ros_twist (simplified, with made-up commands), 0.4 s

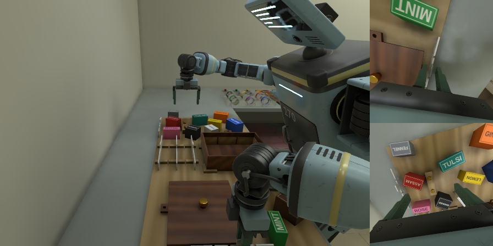R 504 -367 160, 0 -1 -100, -100 -1 0, 110. L 403 390 62, 0 0 -100, 0 100 0, 21. Base. Camera 558 754 511, -4 -92 -39, -100 4 2

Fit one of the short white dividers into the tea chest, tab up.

right_twist: {linear: {x: 0.000, y: 0.000, z: 0.000}, angular: {x: 0.00, y: 0.00, z: 0.00}}
right_gripper: {position: 0.110}
left_twist: {linear: {x: 0.000, y: 0.000, z: 0.000}, angular: {x: 0.00, y: 0.00, z: 0.00}}
left_gripper: {position: 0.000}
cmd_vel: {linear: {x: 0.000, y: 0.000}, angular: {z: 0.000}}
